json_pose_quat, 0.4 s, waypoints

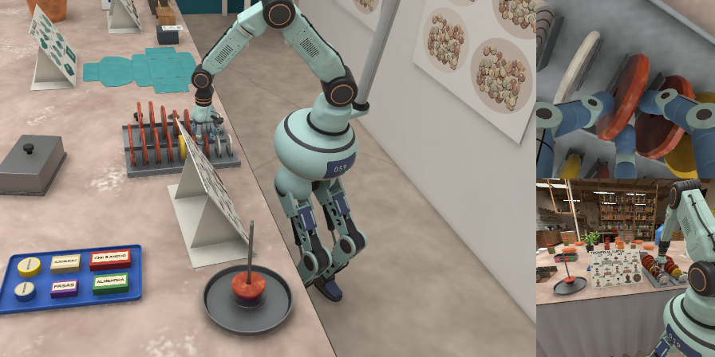R -269 -421 73, 0 0 -100, -35 -94 0, 25, tips 0 -20 147, 17 10 147, -18 10 147. Base. Camera 1196 -1258 1060, -65 51 -56, 58 81 6
{"arm": {"position": [-0.269, -0.421, 0.073], "rotation": [0.002, -0.984, 0.177, 0.001], "gripper": 0.025, "thumb": [0.000, -0.020, 0.147], "index": [0.017, 0.010, 0.147], "middle": [-0.018, 0.010, 0.147]}, "base": [0.000, 0.000, 0.000]}

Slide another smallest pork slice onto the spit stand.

{"arm": {"gripper": 0.011, "thumb": [0.000, -0.014, 0.146], "index": [0.011, 0.007, 0.147], "middle": [-0.012, 0.007, 0.147]}}
